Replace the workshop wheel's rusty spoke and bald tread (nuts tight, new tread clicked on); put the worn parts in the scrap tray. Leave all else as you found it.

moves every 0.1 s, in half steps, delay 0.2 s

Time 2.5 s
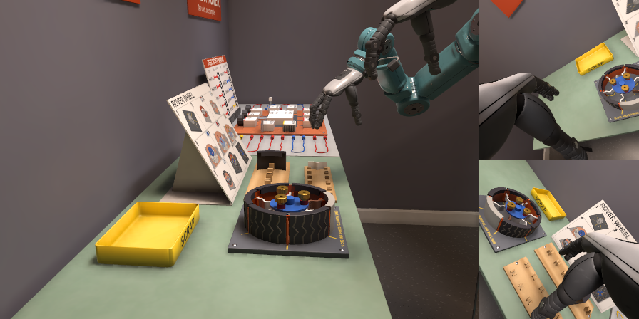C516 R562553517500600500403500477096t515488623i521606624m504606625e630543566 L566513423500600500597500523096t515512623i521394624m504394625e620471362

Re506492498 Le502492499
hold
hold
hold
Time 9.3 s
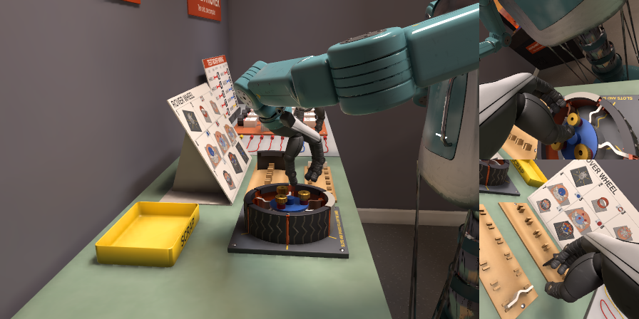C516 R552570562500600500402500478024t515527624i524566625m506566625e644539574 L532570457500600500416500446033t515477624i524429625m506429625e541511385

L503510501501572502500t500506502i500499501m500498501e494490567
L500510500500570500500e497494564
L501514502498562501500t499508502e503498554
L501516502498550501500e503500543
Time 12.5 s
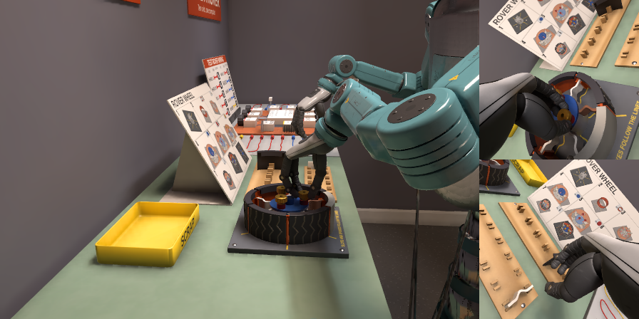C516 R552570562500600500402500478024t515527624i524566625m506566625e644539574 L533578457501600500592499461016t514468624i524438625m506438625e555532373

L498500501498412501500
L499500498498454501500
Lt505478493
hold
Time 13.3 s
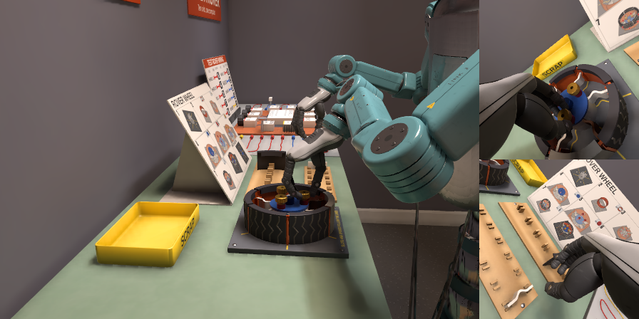C516 R552570562500600500402500478024t515527624i524566625m506566625e644539574 L533578457500600500598500520016t515469624i524438625m506438625e558541390

L498502501500512500500t500501500i500498500m500498500
L498502501499550498500t500501500i500497500m500497500
L499500498499588498500t500502500i500497500m500497500
L501500496500608500500t500503499i500496500m500497500e489442401
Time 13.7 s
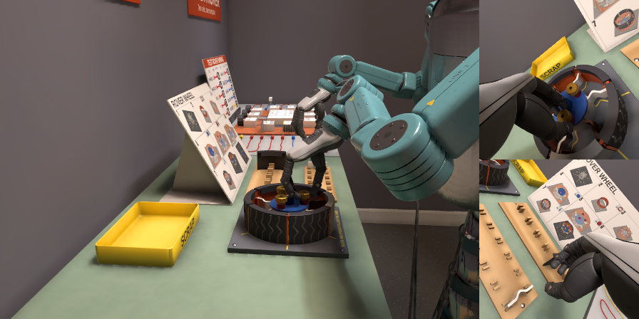C516 R552570562500600500402500478024t515527624i524566625m506566625e644539574 L533578458500600500600500504022t514472625i524436625m506436625e556539385

L499500498500614500500
L500500500500616500500i500498500
L502500499501614497500
L500500500501602497500m500497501e472420473
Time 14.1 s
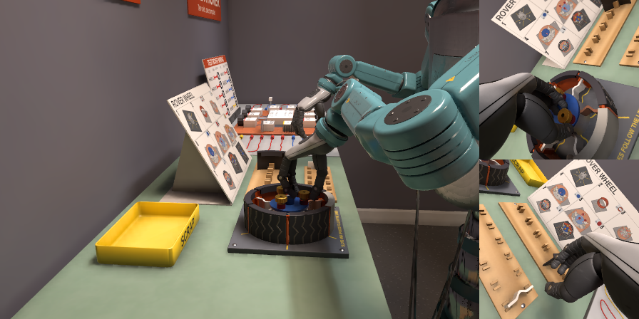C516 R552570562500600500402500478024t515527624i524566625m506566625e644539574 L533578457500600498572499431027t514475624i524432625m506435624e554526367

L498498501504588499500t501500500
L496498501502582499500
L497498499501580497500m501500500
L498498501501580497500t500499501i499500500m501500500
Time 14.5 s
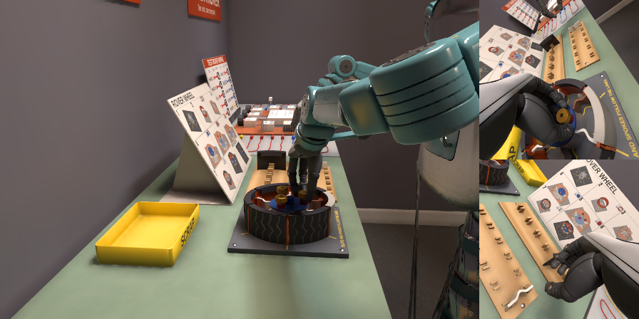C516 R552570562500600500402500478024t515527624i524566625m506566625e644539574 L533578457499600499520499402028t515475624i524432625m506432625e550515364

L498498501500586500500
L501500502500600500500
L501500502501610497500
L501498504501614497500
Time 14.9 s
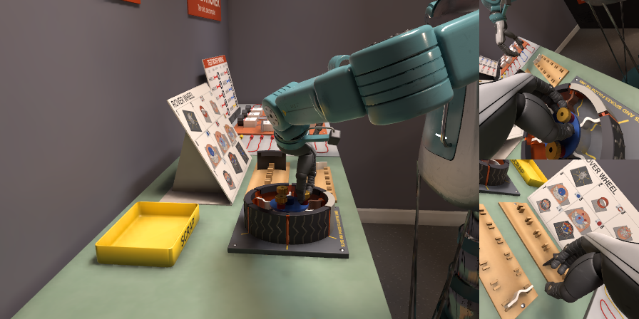C516 R552570562500600500402500478024t515527624i524566625m506566625e644539574 L532578457499600499460499408028t515475625i524432625m507432625e546511370

L501498502500614500500e477494610
L501500502499614503500
L500500500499614503500e489480609
L499500503498614501500
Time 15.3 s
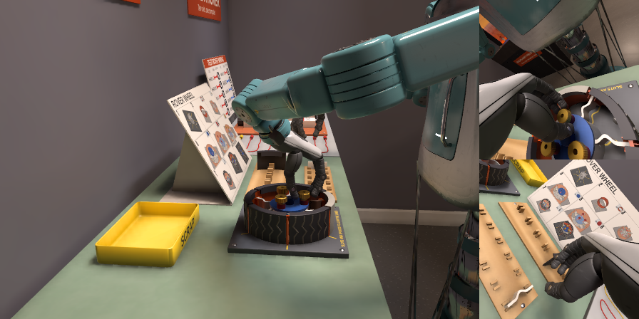C516 R552570562500600500402500478024t515527624i524566625m506566625e644539574 L533578457500600501406500466027t516474625i524432625m507432625e541513390

L497500503499616503500t496503500e502478592
L499502503499616503500
L499502498497594503500t497503500
L499502498496550501500t499502500
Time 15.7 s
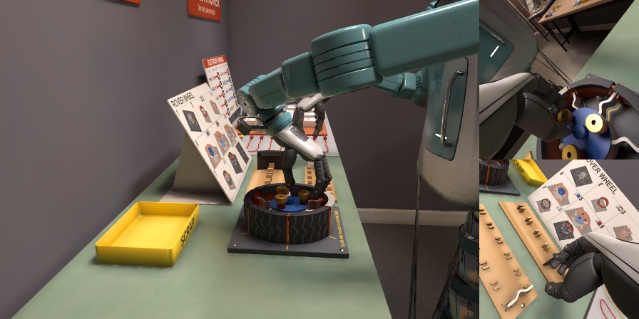C516 R552570562500600500402500478024t515527624i524566625m506566625e644539574 L533577457501600501411500546026t516473624i524432625m507432625e540509410

Lt501500500
hold
hold
L500500500501498502500t500497500i500502500m500502500
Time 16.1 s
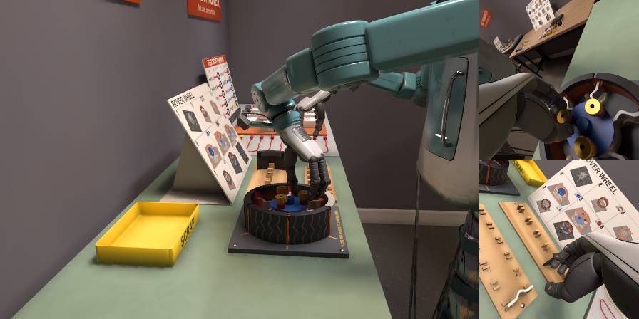C516 R552570562500600500402500478024t515527624i524566625m506566625e644539574 L533578457501600500431500572028t515475624i524432625m507432625e541508416

L500500500501496502500t500494500i500505500m500505500
Li500505500
L500500500500488500500t500495500i500505500m500505500
L500500500500450500500t500499500i500501500m500501500e496502482
L500500500500412500500t501492497i500504498m500504498
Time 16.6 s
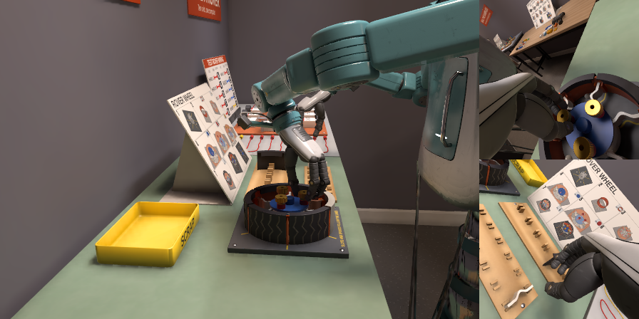C516 R552570562500600500402500478024t515527624i524566625m506566625e644539574 L533578457500600500429500570020t515471625i524436626m507436625e541508416

L497500499500392500500t502484495i499507498m499507497
L497500499502388499500t503481494i499509497m499508496e494514416
L499500498502386499500t504481494i498509497m499509496
L500500500500386500500
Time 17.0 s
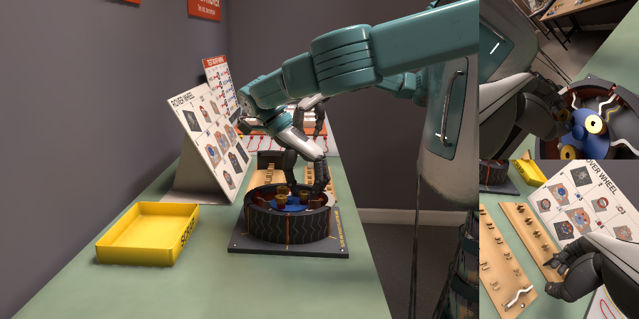C516 R552570562500600500402500478024t515527624i524566625m506566625e644539574 L533578457499600499401499515017t514469624i524437625m506436625e540510403

L500500500500386500500i498509497e513502391
L500500500502388499500
L500500500503390501500
L499500498501392502500e521480415
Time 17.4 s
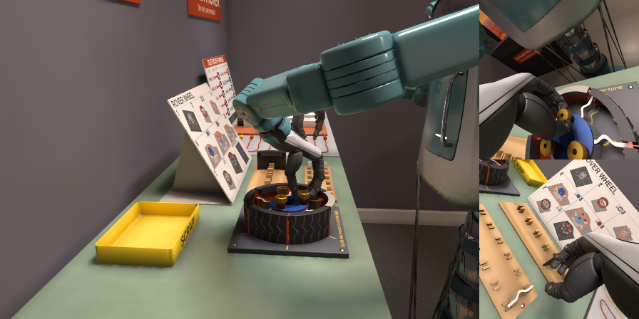C516 R552570562500600500402500478024t515527624i524566625m506566625e644539574 L533578457499600499416499446016t515468624i524437625m506437624e541511387

L500500500503402501500
L500500500502416499500
L500500500502424499500e517502467
L500500500502424499500
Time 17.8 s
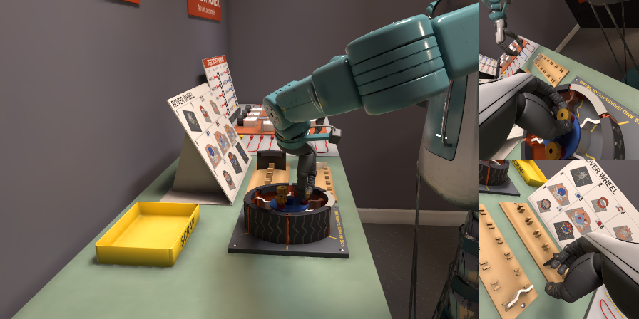C516 R552570562500600500402500478024t515527624i524566625m506566625e644539574 L533578457500600499485499401016t515468624i524437625m506437624e546507368

L500500500500422500500
L500500500500420500500
L500500500501408502500
L498500501501394502500
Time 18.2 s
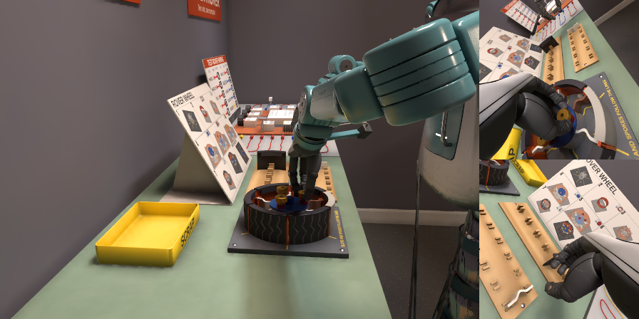C516 R552570562500600500402500478024t515527624i524566625m506566625e644539574 L533578457501600499532499405016t515468624i524437625m506437624e549511365

L498500501501386502500e506568563
L498500501501384502500
L496498501501384502500
L498498501498394501500e505552601
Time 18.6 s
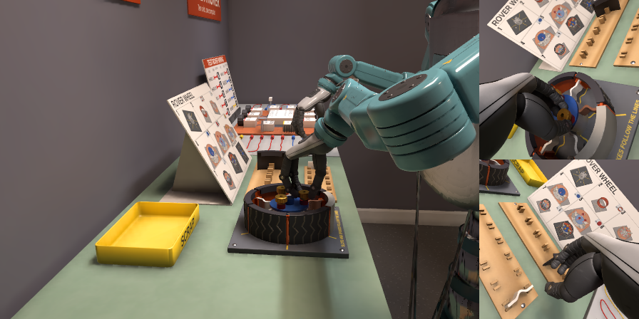C516 R552570562500600500402500478024t515527624i524566625m506566625e644539574 L533578457501600500587499450016t515468624i524437625m506437624e552525371

L498498501498432501500
hold
L497498499498494501500
hold
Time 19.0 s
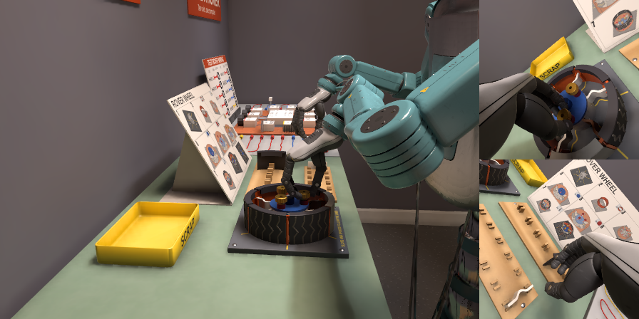C516 R552570562500600500402500478024t515527624i524566625m506566625e644539574 L533578457501600501598499518016t515469624i524437625m506438624e553536388

L498500501
L498500501498502501500t500490498i499505499m500504499
L497500499498504501500t501500500i500499500m500501500
L497500499500506500500t500501500m500499500
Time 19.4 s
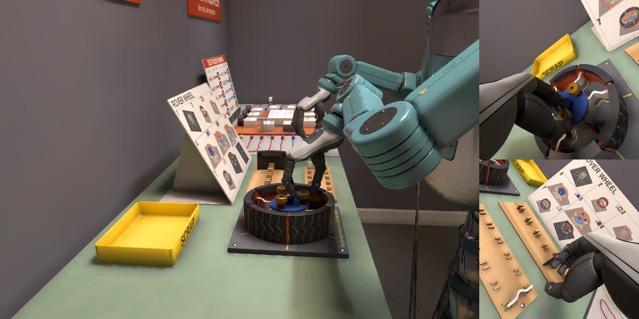C516 R552570562500600500402500478024t515527624i524566625m506566625e644539574 L533578457500600501598500521016t515469624i524437625m506438624e553536389

L498500501499506498500t500501500i500498500m500498500
L498500501499530498500t500501500i500498500m500497500
L498500501500570500500t500502500i500497500m500497500e489464434
L499500498500600500500t500502499
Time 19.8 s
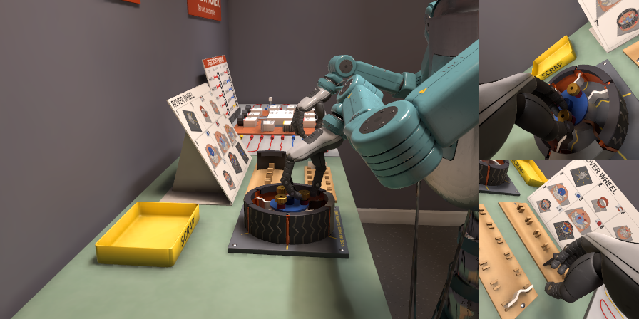C516 R552570562500600500402500478024t515527624i524566625m506566625e644539574 L533577457501600500599499516021t515472625i524436625m506436625e553535387

L501500497500612500500
L502500499500616500500e498430416
L504502499499616498500
L502500499501608497500m500499500
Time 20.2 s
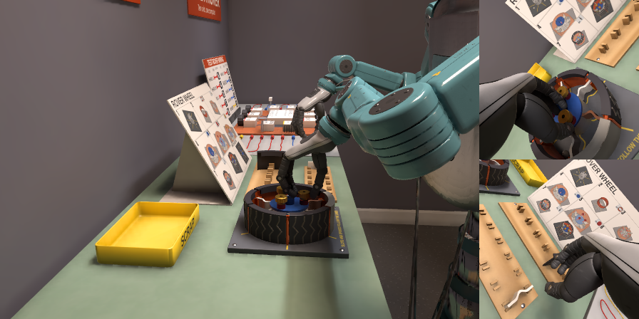C516 R552570562500600500402500478024t515527624i524566625m506566625e644539574 L533578457500600499585500448026t516474624i524433625m506434625e551523369

L500500500503592497500i500499500e475424489
L498498501503580497500
L497498499502574499500m501499500
L497498499500572500500
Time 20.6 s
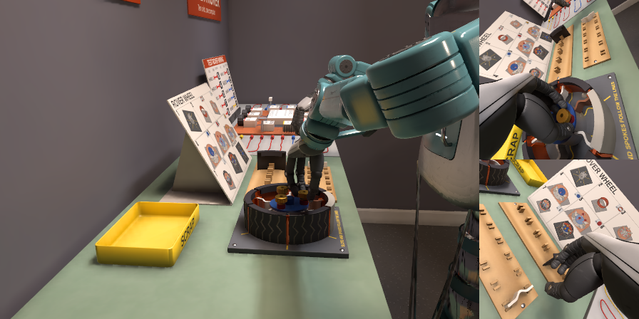C516 R552570562500600500402500478024t515527624i524566625m506566625e644539574 L533578457500600499535499406026t515474624i524433625m506433625e549511365

L498498501500572500500e490506526
L499500503499578498500e496542533
L501500502501594497500
L501500502502608499500
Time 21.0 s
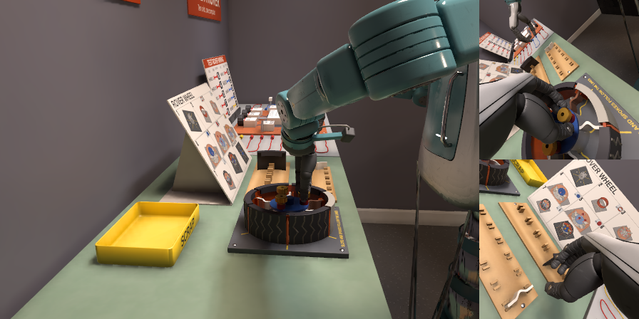C516 R552570562500600500402500478024t515527624i524566625m506566625e644539574 L532578457499600499483499401027t515474624i524432625m507432625e545505369

L501500502500612500500
L501500502498614501500
L501500502498614501500e485490612
L500500500498614501500
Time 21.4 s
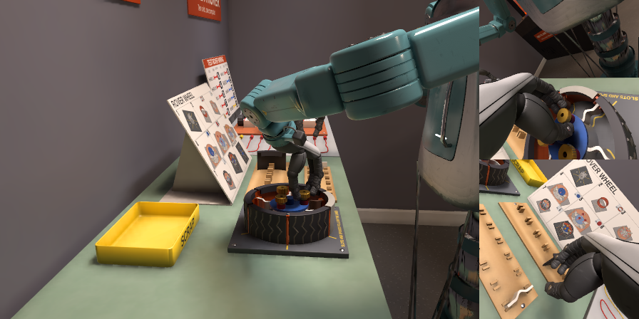C516 R552570562500600500402500478024t515527624i524566625m506566625e644539574 L533578457500600500416500446027t515474624i524432625m507432625e541512389

L498500501499614503500e497476602
L498500501499614503500
L497500499499614503500t499501501m500499501e505476574
L497500499499598503500
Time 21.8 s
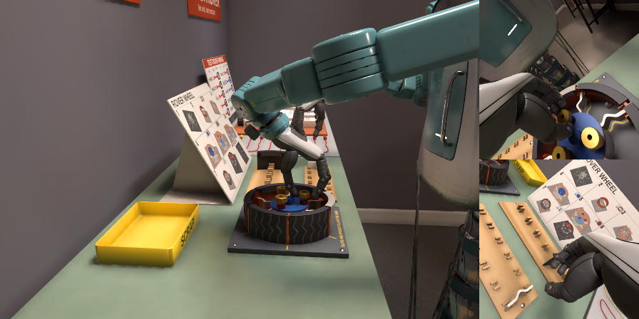C516 R552570562500600500402500478024t515527624i524566625m506566625e644539574 L533577457500600501403500525027t516474624i524432625m507432625e540509410

L497500499497556503500
hold
hold
L500500500500498500500t500497500i500501500m500502500
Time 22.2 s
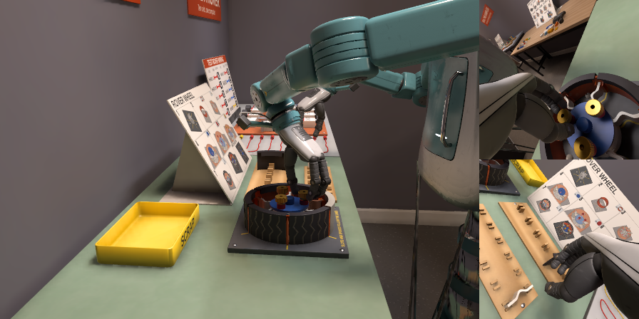C516 R552570562500600500402500478024t515527624i524566625m506566625e644539574 L533577457500600500430500572028t515475625i524432625m507431626e541506416

L500500500500496500500t500494500i500504500m500506500
L500500500500494500500t500494500
L500500500501486502500t500494500i500504500m500506500
L500500500501450502500t500500499i500504500m500501499
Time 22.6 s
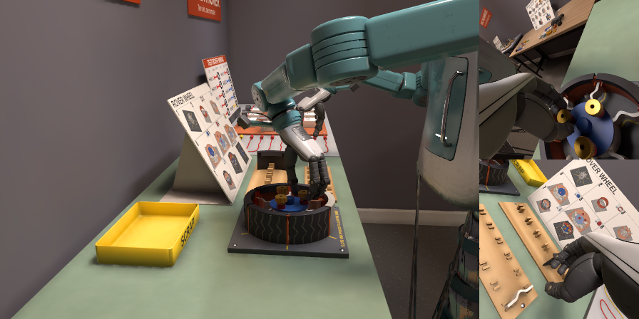C516 R552570562500600500402500478024t515527624i524566625m506566625e644539574 L533577457500600500430500572024t515473625i524433625m507433626e541506417

L500502500500412500500t500498499i499500500m500502499e494512456
L499502498502392499500t501490497i499503499m499506498
L498500501502388499500t502483495i499506498m499509497
L500500500500386500500t504477493i499510497m499512495e499510406
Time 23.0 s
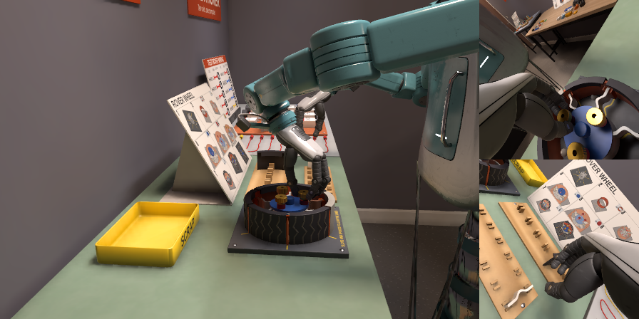C516 R552570562500600500402500478024t515527624i524566625m506566625e644539574 L533577457499600500410499544020t514471624i524437626m507436626e540508412

L500500500500386500500
L499500498502386499500t503479493i498510497e511500391
L499500498502388499500t502480493
L500500500502392499500
